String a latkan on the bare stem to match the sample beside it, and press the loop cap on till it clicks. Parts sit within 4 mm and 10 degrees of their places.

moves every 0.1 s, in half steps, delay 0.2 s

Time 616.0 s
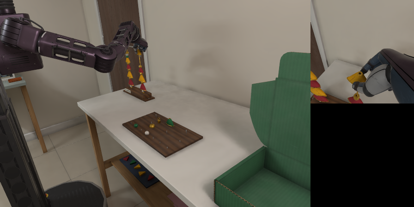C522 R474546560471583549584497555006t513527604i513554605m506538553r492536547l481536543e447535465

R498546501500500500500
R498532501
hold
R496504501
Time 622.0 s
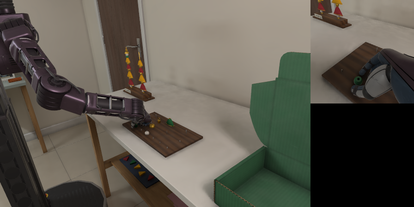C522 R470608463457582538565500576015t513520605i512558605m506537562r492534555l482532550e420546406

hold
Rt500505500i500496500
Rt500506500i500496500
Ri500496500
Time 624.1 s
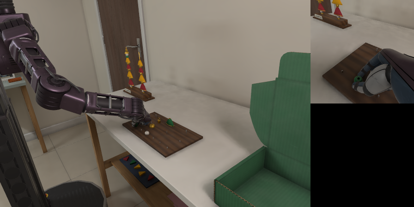C522 R470606463457582538565500576005t513527605i513551606m506537555r492535550l482533546e420545405

R505420561500504500500t500507498i501493498l500501499
R506426582500506500500t500509497i501492497r499501499
R507430595500508500500t500510497i501490497m500500499l500501498
R506430599502508500500t501511496i502489496m500501498r500501498
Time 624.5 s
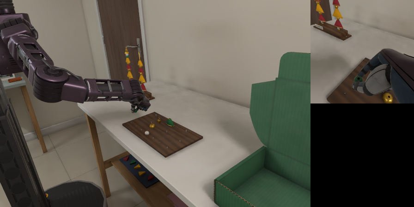C522 R471590474458582538567500574005t513527605i513551605m506537555r492535549l482534545e423537402

R506432597502508500500t501513496i502488496
R506432597500508500500t501514496i502487495l500500499
R507434595500508500500t501512496i502488495e541498548
R508432597500508500500t501514496i502487495
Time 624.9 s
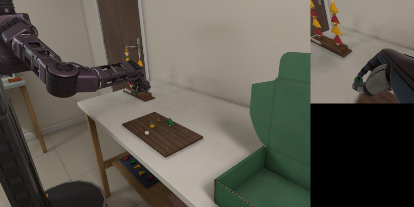C522 R473576493460582540571500570004t513527605i513551605m506538553r492536548l482535543e430537409

R508432597502510500500t501512496i502489496
R506432597500510500500t501508498i501493498
R505432594500508500500t501506498i501495498
R505432594500508500500m500499501r500500501l500500501
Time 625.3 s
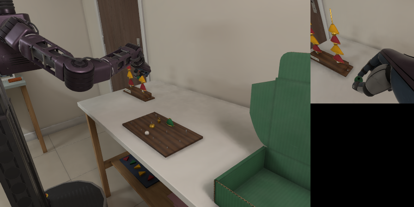C522 R475564511461582543575501566005t513527605i513551605m506538553r492536547l482535543e437537419

R507432595500508498500
R506434597500508498500m500499502
R506436599500508498500i501494499
R504440598500508500500t500506499r500499501
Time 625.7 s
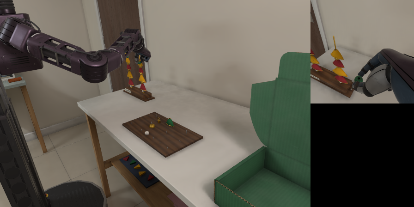C522 R477549532464582545579501562005t514527604i513551605m506537554r492536548l481535544e446534440

R504456596500508500500t500507498i501492498
R506472590500508498500t500509498i501490497m500501499r499500500
R504488573t500510497i501489496r499501499l501500499
R501496552500504498500t501512497i502488496m500501498r500501498
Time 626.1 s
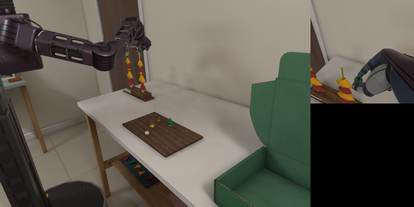C522 R478541549466582546581501558005t514527605i513551605m506537555r492535549l481535544e450530455

R499500527t501513496i502487496
Rt501509497i501492497
Rt501506498i501494498
Rm499499501r500500501l500500501
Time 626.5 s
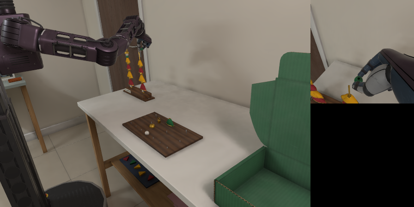C522 R479540558468582547583500556005t513527605i513551605m506538553r492536547l482535543e449528466

hold
Rm500499502r500499501
hold
R496498501
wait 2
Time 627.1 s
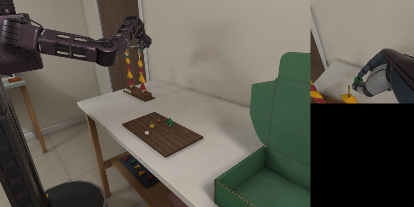C522 R479540558468582547583500556005t514527605i513551605m506537555r492535549l482535544e449528466

hold
R486500505
R477500509502500499500
R474502512503500497500
R479504509501500496500
R486504507
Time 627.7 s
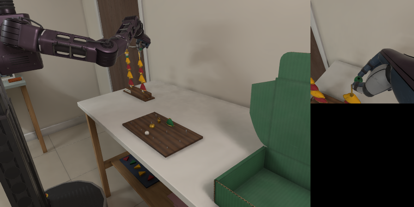C522 R477540559468582548583500556005t514527605i513551605m506537555r492535549l482535544e449529466

R493502502
hold
hold
R496500501
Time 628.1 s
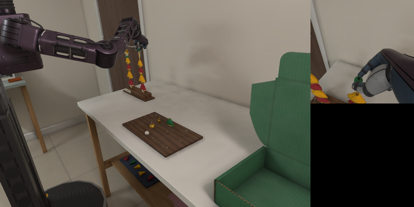C522 R475541560469582548583498556005t514527605i513551605m506537555r492535549l482535544e449530466

R496502501
R498504501
R498508501
R496516501
R496526501
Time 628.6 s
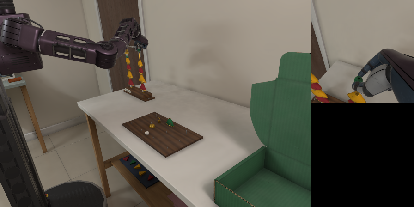C522 R475542560469582548583498556005t514527605i513551605m506537555r492535549l482535544e449531466

R498538500
R498546500e494518492
R498542501
R496530501
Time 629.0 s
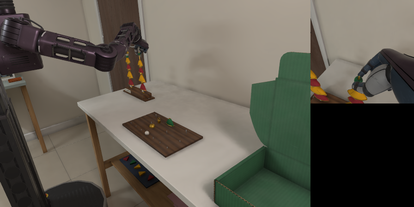C522 R475548560469582548583498556005t514527605i513551605m506537555r492535549l482535544e448533465

R496516501
hold
hold
hold
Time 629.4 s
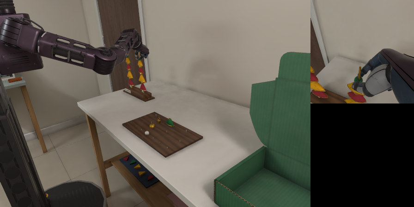C522 R474554560469582548583498556005t514527605i513551605m506537555r492535549l482535544e447536464

Rt500503499i501497499
Rt499500500i500499500
Rt500498500i500502500
Rt500496500i499504500
Rt500495500i499506500m500500502r500500502l500500501
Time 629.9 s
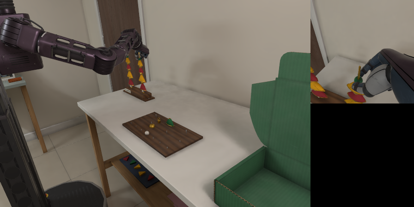C522 R475553560469582548583498556007t513525605i513552605m506537555r492535549l482535544e447536464

Rm500501503r500499504l500500502
Rt499498500i500503500m500500503r500500503l500498504
Rm499501503r500500503
Rm499500502l500500502
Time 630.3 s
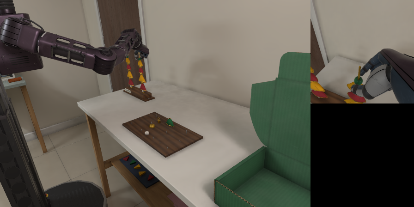C522 R475553560469582548583498556014t513521605i512558605m506537558r492534552l482534546e447536464

Rm500500502l500500501
R501496494m500500502r500500502l500500501
R511490480l501499502
R523484458m500500502l501500501
R533482436r500499501l500500501
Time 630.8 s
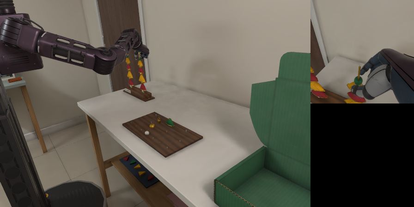C522 R475553560469582548583498556015t513520605i513558605m505537560r492535554l482533548e447536464

R532492417500502500500
R521512404500504500500
R510532397500506500500
R502542395500506500500
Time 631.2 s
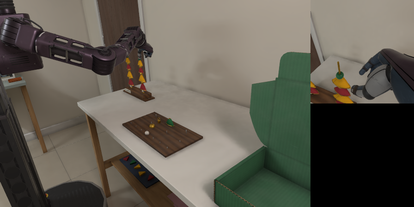C522 R481551548470582548583498556015t513520605i513558605m505537562r492534556l482533550e448535454

R500548395500506502500e472508400
R500550397500506502500e470500401
R500548397500508502500
R500548395500508502500
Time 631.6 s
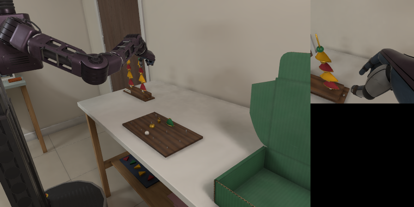C522 R483559527472582550585498552015t513520605i513558605m505537562r492534556l482533550e443538434

R500546395500506500500
R500548395498506500500
R500548397498506500500
R500550397500508502500
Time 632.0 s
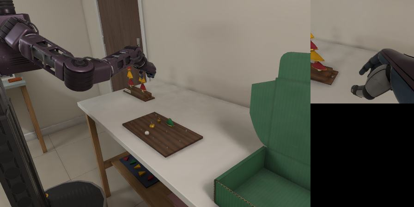C522 R483569505474582551588499547015t513520605i513558605m505537562r492534556l482533550e436536416

R500548397500508502500
R500548397500506500500
R500548395498506500500
R502548395500508500500
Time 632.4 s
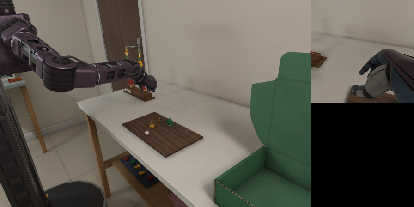C522 R483578484476582552590499543015t513520605i513558605m505537562r492534556l482533550e428531403

R502548395500508502500
R502548395500506502500
R501546401498506500500
R500546405498506500500
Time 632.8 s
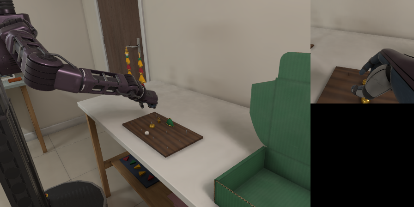C522 R484588462478582553592499538015t513520605i513558605m505537562r492534556l482533550e421528396

R498540419500506500500
R499528440500504500500
R498516467
hold
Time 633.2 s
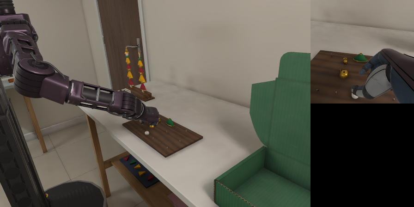C522 R484597443481582554594500534015t513520605i513558605m505537562r492534556l482533550e415532393

hold
R500500502
hold
hold
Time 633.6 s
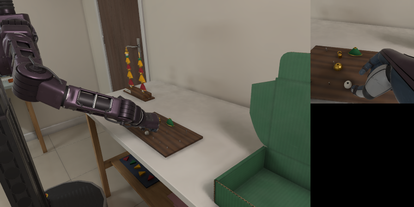C522 R484600438481582554594500533015t513520605i513558605m505537562r492534556l482533550e414533393

hold
hold
R501498502
hold
hold
R500498502
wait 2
R497508512
R493518521
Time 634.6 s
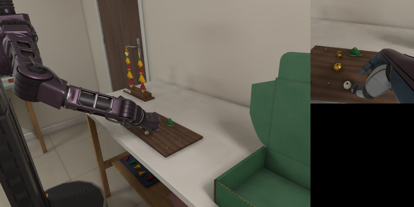C522 R485600438481582554594500533015t513520605i513558605m505537562r492534556l482533550e414534394

R491528529
R488534530
R492534525
R494528515
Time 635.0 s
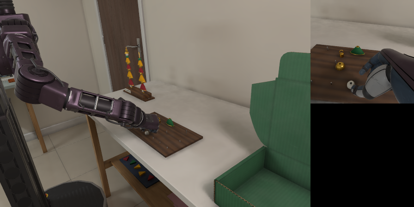C522 R484603441481582554594500533015t513520605i513558605m505537562r492534556l482533550e414536395

R497516505
hold
hold
hold
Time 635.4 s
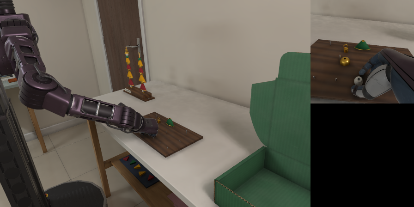C522 R483608445481582554594500533015t513520605i513558605m505537562r492534556l482533550e414541397

hold
Rt499505500i500495500
hold
Rt499506500i500495500
Rt499506499i500495500
Rt499506499i500495500
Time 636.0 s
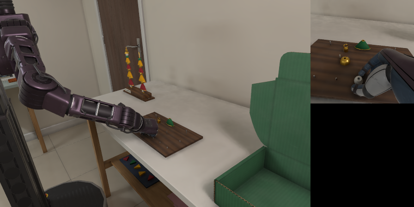C522 R482608444481582554594500533010t513523605i513554605m505537562r492534556l482533550e414541397

Rt499506500i500495500
Rt500504499i501497499
Rt500509497i501492497m500500498r500500498l501500499
Rt501514495i502487495m500500497l501500498
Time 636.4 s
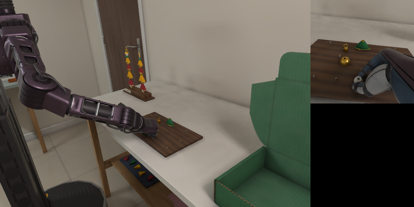C522 R482608444481582554594500533006t513526605i513551606m505537562r492534556l482533550e414541397

Rt500510497i501491497r500500497
Rt500506498i501495498m500500497l501500498
Rr500500498l500500498
Rm500500497r500500498l500500498
Rr500500498
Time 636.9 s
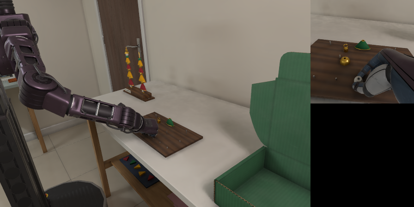C522 R482609444481582554594500533005t513526604i513551605m505537559r492534553l483533548e414541397

hold
hold
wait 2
R500480502
R499458504e507460481
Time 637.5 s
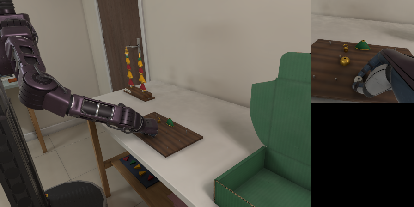C522 R482609444481582554594500533005t513526604i513551605m505537556r492533551l482533546e414541397

R499434520
R498422541500498500500m500500499r499501499l500501499
R497424569500496502500
R495432592500494502500t501508498i501493498
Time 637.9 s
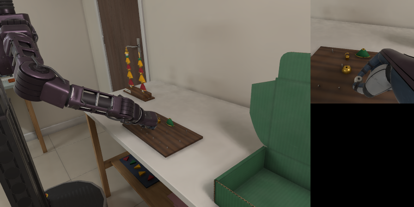C522 R483599447481582554594500533005t513526604i513551605m505537556r492533551l482533546e415533394

R496438602500494500500t501509497i501491497m500500498r500501499l500501499
R495438608500492500500t501511497i501490497r500501498l500501498
R495438608502492500500t502512496i502489496
R495440608502494500500t501513496i502487496m500500499
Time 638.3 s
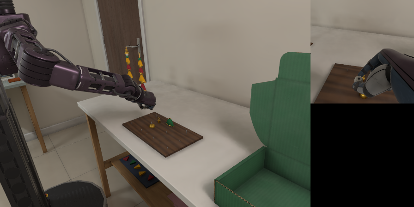C522 R482584467478582553592500538005t513527604i513551605m506537554r492535549l482535544e422524395

R495440606500494500500r500501499
R495440606500494500500
R496440604500494500500
R495440606500492500500t502510497i502489496m500501499
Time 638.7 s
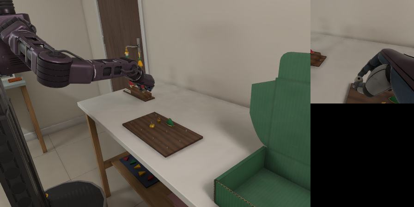C522 R481574486476582552591500542004t513527604i513551605m506537553r492536548l482535543e427528401

R495440606500492498500t502512497i502488496
R493440606502494499500t502513496i502487495
R494440604502494500500t501509498i501492497
R494440604500494500500t501505499i501495499m500499501
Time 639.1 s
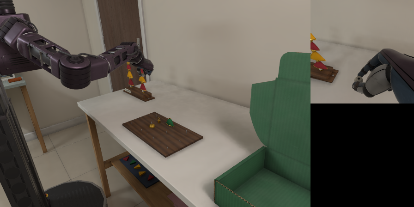C522 R481562507473582551589500546005t514527604i513550605m506538552r492536547l482535543e436534414

R493440606500494500500m500499502r500500501l500500501
R493440606500492500500t500506498i501495498
R493442606500492500500i501494498m500500502
R493446606500494498500e526470600
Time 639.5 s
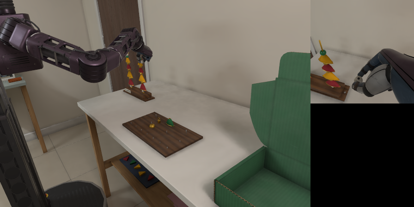C522 R480550528471582550586500550005t514527605i513551606m506537554r492536548l482535544e444535433

R494460604500494498500i501493498r500499501
R494474597500494498500t501507498i501492497
R494488579t501509498i501490497m500500499r500500499
R494498554t501510497m500500498l501500499
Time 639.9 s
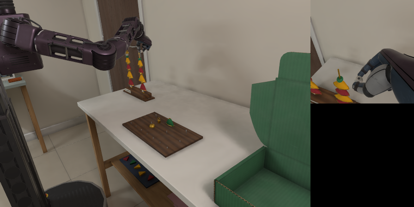C522 R479540549468582548584500555005t513527604i513551605m506537555r492535549l481535544e450529453

R497502526t501512496i502489496
R498500510t501507498i501493498r500501499l500500499
Rt501505499i501494498
Rm500500501r500500501l500500501
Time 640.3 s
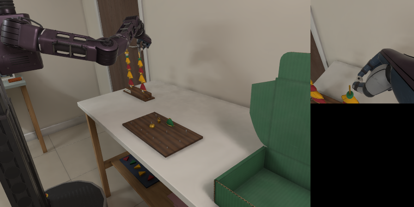C522 R479540559468582548583500556004t513527604i513551605m506537553r492535548l482535543e450528465

R496500501500498500500m500500502
Ri500495499
hold
R498498500
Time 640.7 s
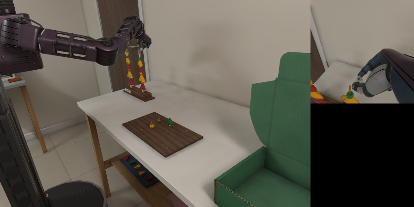C522 R479540559468582548583500556005t514526605i513551605m506537555r492536549l482535544e450528465

hold
hold
R496498499
hold
hold
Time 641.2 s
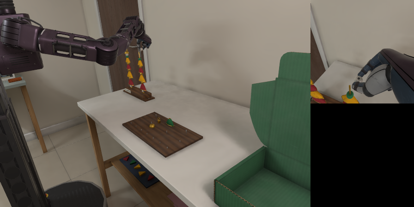C522 R479540559468582548583500556005t514527604i513551606m506537555r492536549l482535544e450528465

hold
R488498505501500496500
R479500509502500492500
R475502510504500493500
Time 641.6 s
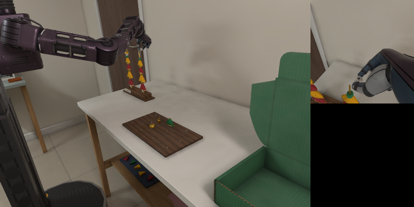C522 R478540559468582548583499556005t514527604i513551606m506537555r492536549l482535544e450528465

R478506507503500495500
Rt499505499i501493498r500500501
R493502502
hold
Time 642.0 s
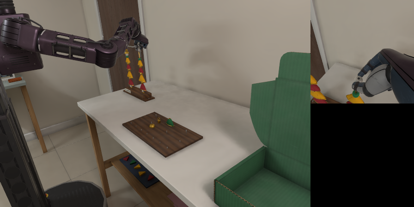C522 R475541560471582549583495556005t514527604i513551606m506537555r492536549l482535544e449530464

hold
hold
Rt501506498i501495498l500499501
hold
R498498501
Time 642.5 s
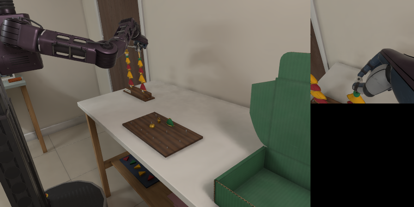C522 R475541560471582549583495556005t513526605i513551605m506537555r492536549l482535544e449530464

R497500503
R497504503
R498510501
R498522500
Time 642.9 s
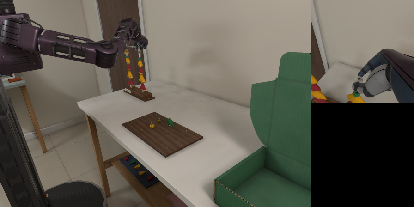C522 R475541560471582549583495556005t513526604i513551605m506537555r492536550l482534545e449530465

R498532500
R498538501
R496534501
R496522501
